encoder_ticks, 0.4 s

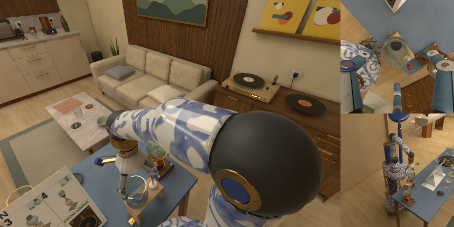R joints -40 -4 -19 126 -2 57 65, 349 103 1090, 1 0 -100, 73 -69 1, 115, tips 0 -65 147, 57 33 147, -57 33 147. Torso joints 585. Base. Camera 18 116 1621, 71 -32 -62, -41 -91 0
1591,1999,1826,3486,2025,2701,2791,115,0,-65,147,57,33,147,-57,33,147,585,0,0,2048

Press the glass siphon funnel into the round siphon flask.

1590,2005,1832,3504,2031,2680,2808,116,0,-66,147,57,33,147,-57,33,147,585,0,0,2048
